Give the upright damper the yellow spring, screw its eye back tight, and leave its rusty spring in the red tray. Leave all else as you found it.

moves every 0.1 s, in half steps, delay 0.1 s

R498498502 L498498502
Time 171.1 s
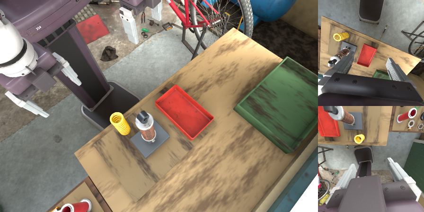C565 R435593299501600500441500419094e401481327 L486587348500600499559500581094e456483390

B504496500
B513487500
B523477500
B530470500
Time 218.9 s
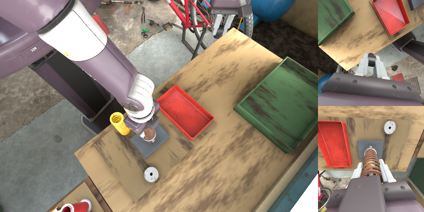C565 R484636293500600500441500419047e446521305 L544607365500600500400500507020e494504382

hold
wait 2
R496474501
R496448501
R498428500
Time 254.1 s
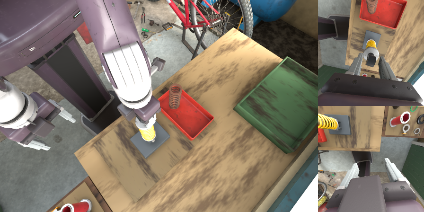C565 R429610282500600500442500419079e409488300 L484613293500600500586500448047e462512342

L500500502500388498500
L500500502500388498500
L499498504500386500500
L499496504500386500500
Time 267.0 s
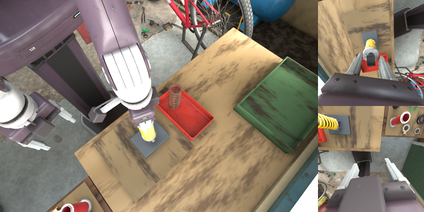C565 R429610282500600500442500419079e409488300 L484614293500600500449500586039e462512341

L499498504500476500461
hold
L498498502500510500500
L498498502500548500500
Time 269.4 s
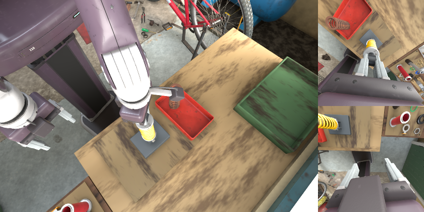C565 R429610282500600500442500419079e409488300 L483614293500600499459499409020e462512342

L502498502500604502500
L500498502500564502500
L500498502500524500500
hold
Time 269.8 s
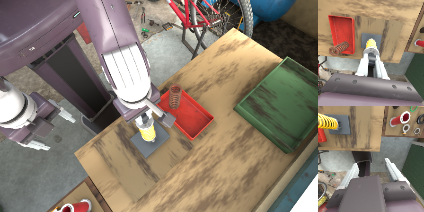C565 R429610282500600500442500419079e409488300 L483614293500600499420500440020e462512342

hold
L500498502502498500527
hold
L500498502500500500500
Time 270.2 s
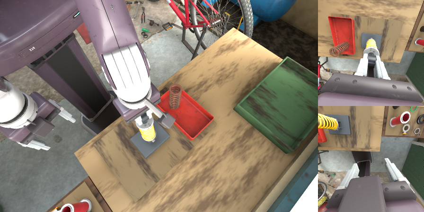C565 R429610282500600500442500419079e409488300 L484614293500600500420500440037e462512342

hold
L499498504500492500500
L499498504500456500500
L500498502500418500500
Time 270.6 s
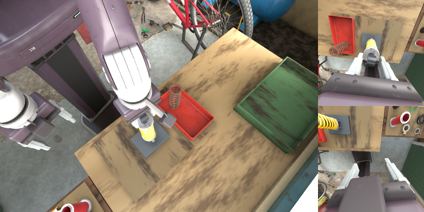C565 R429610282500600500442500419079e409488300 L484614293500600500429500430047e462512342

L500498502500400500500
L498498502500396500500
L498498502502396500500
L498498502502396498500
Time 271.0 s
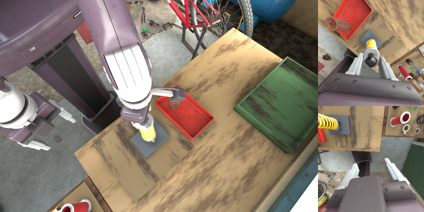C565 R429610282500600500442500419079e409488300 L484614293500600500498500400047e463512341

L498498502500396498500
L498498502500396500500
L501498504500396500500
L501500504500398498500
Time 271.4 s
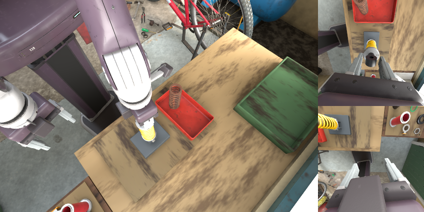C565 R429610282500600500442500419079e409488300 L484614293500600500569500428047e462512341

L498500502500398498500
L498498502500396500500
L500498502500396500500
L500498502500396500500
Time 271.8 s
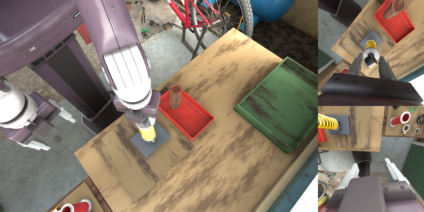C565 R429610282500600500442500419079e409488300 L484614293500600500600500498047e462512341

L498498502500396500500
L498498502500404500460
L499498504500440500460
L499498504500480500460
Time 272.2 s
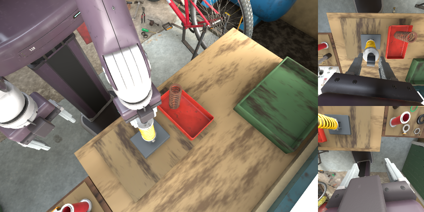C565 R429610282500600500442500419079e409488300 L484614293500600500581500559019e462512341

L500498502500498500481
L501498504500508500500
L501498504500542500500
L500498502500580500500
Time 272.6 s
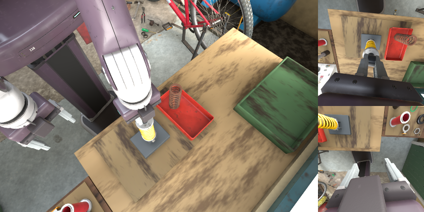C565 R429610282500600500442500419079e409488300 L484614293500600500587500549020e462512341

L500498502500598500500
L500498502500600500500
L500498502500600502500
L501498504500598502500
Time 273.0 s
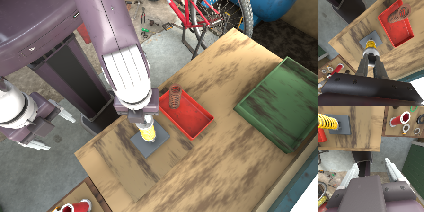C565 R429610282500600500442500419079e409488300 L484614293500600500597500477020e462512341

L501498504500578502500
L501498504500558502500
L501498504500550502500
L500498502500546502500
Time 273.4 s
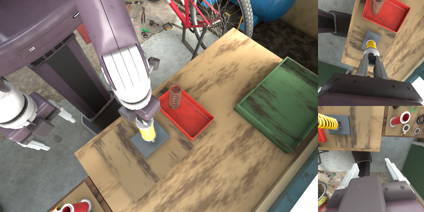C565 R429610282500600500442500419079e409488300 L484614293501600500576499434020e462512341

L500498502500530502500
hold
hold
L501498504500508502537
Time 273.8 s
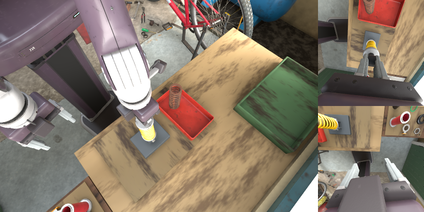C565 R429610282500600500442500419079e409488300 L484614293501600500568499427020e462512341

hold
hold
hold
L496494503
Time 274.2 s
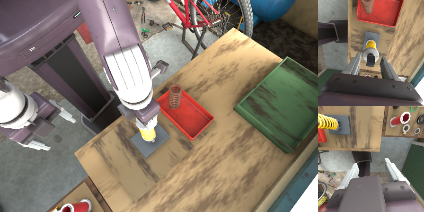C565 R429610282500600500442500419079e409488300 L484614293500600500566500425057e463512341

L496474503
L499454504
L494446513
L489448527
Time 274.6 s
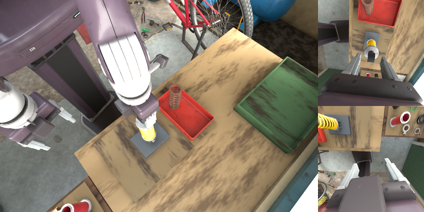C565 R429610282500600500442500419079e409488300 L483606294500600500566500425057e461507344

L477458551
L469470571
L470482567
L479490549
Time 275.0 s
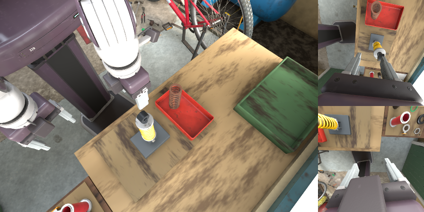C565 R429610282500600500442500419079e409488300 L478600306500600499566499425057e457496353

L489494527
hold
hold
hold
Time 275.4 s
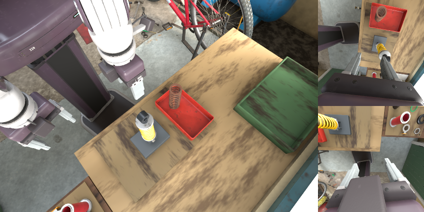C565 R429610282500600500442500419079e409488300 L477599309500600500566500425057e456495355

hold
L499498504
hold
hold
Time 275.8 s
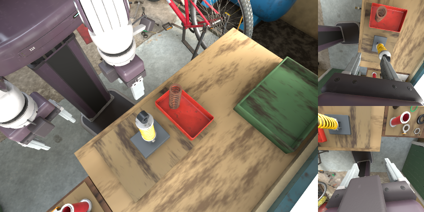C565 R429610282500600500442500419079e409488300 L477599309500600500566500425057e457495355

hold
hold
hold
hold
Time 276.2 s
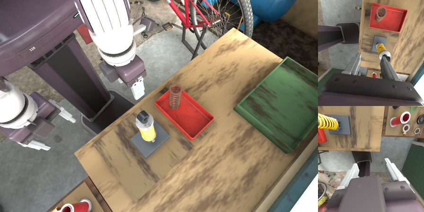C565 R429610282500600500442500419079e409488300 L477599309500600500566500425057e457495355

hold
hold
hold
hold
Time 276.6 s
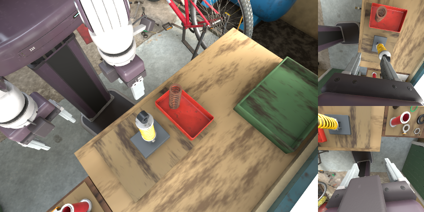C565 R429610282500600500442500419079e409488300 L477599309500600500566500425057e457495355

done
